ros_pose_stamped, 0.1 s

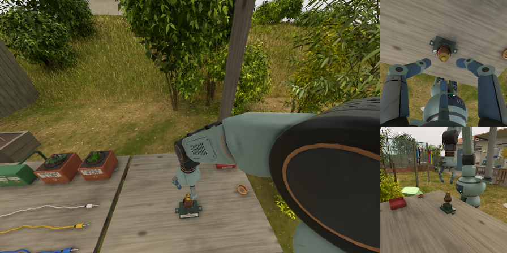R 357 265 1022, 2 1 -100, 1 -100 -1, 57, tips 0 -37 146, 31 19 147, -31 18 147. Base. Camera 57 220 1576, 80 10 -59, 12 -99 0
pose: {position: {x: 0.3571, y: 0.2654, z: 1.0222}, orientation: {x: -1.000, y: -0.002, z: -0.009, w: 0.007}}
gripper: {position: 0.0574}
thumb: {thumb_x: 0.0000, thumb_y: -0.0370, thumb_z: 0.1464}
index: {index_x: 0.0315, index_y: 0.0185, index_z: 0.1467}
middle: {middle_x: -0.0315, middle_y: 0.0185, middle_z: 0.1467}
base: {forward: 0.0000, left: 0.0000, turn_left: 0.000}

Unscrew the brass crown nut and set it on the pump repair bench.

pose: {position: {x: 0.3557, y: 0.2650, z: 1.0052}, orientation: {x: -0.999, y: 0.054, z: 0.002, w: 0.001}}
gripper: {position: 0.0577}
thumb: {thumb_x: 0.0000, thumb_y: -0.0368, thumb_z: 0.1465}
index: {index_x: 0.0318, index_y: 0.0188, index_z: 0.1468}
middle: {middle_x: -0.0317, middle_y: 0.0187, middle_z: 0.1468}
base: {forward: 0.0001, left: 0.0000, turn_left: 0.000}
